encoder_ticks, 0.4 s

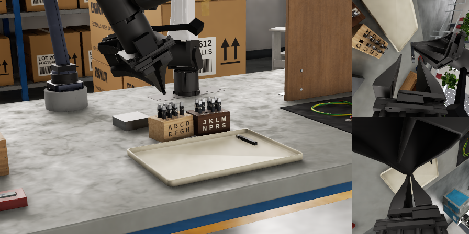R joints 32 35 64 61 71 49, 413 22 118, 9 44 -89, 23 86 45, 5. L joints 55 -6 132 2 110 -90, 370 34 131, 70 -40 -59, 36 -52 77, 40. Camera 1297 -476 330, -83 50 -26, 52 85 -3
2410,2450,2779,2746,2853,2610,5,2671,1985,3554,2075,3300,1021,40

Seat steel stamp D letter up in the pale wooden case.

2411,2450,2779,2746,2854,2610,0,2669,1984,3554,2058,3294,1015,1
